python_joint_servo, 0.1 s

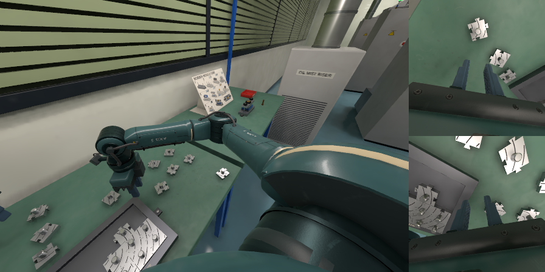R joints 76 23 -81 95 -102 95 14, 450 -53 73, -1 0 -100, 84 -55 -1, 28. L joints 100 35 -111 67 -76 80 -10, 580 262 110, 0 0 -100, -64 -77 0, 28. Torso joints 402. Base. Camera 96 -56 495, 62 -52 -59, -64 -77 0
right.servo_j([1.334, 0.393, -1.416, 1.660, -1.777, 1.655, 0.249])
right.gripper.move(0.028)
left.servo_j([1.748, 0.608, -1.934, 1.167, -1.329, 1.390, -0.178])
left.gripper.move(0.028)
torso.move(0.402)
base.move(0.000, 0.000, 0.000)

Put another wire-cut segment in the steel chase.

right.servo_j([1.352, 0.437, -1.407, 1.516, -1.777, 1.628, 0.063])
left.servo_j([1.747, 0.607, -1.934, 1.166, -1.329, 1.391, -0.179])
